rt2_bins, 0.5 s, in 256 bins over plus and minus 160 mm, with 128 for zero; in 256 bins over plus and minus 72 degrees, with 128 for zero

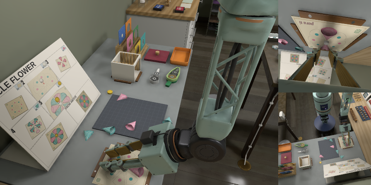R 868 154 31, 81 -1 -58, 1 100 0, 38. Camera 656 559 666, 22 -75 -62, -96 -28 1

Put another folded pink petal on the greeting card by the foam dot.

0 128 128 130 128 128 128 178
